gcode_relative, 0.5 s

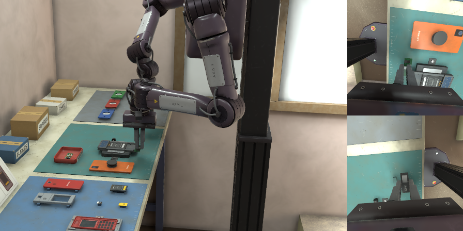R 289 -150 60, 0 0 -100, -100 -1 0, 19. L 283 66 55, 0 0 -100, 100 3 0, 6. Base. Camera 18 1641 775, 9 -93 -36, -99 -10 3

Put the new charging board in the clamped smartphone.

T1 G91 G1 X0.0 Y-0.5 Z-0.1 A0.0 B0.0 C0.0 S0.0
T2 G91 G1 X24.3 Y-50.3 Z-12.4 A0.0 B-0.1 C-0.7 S0.3
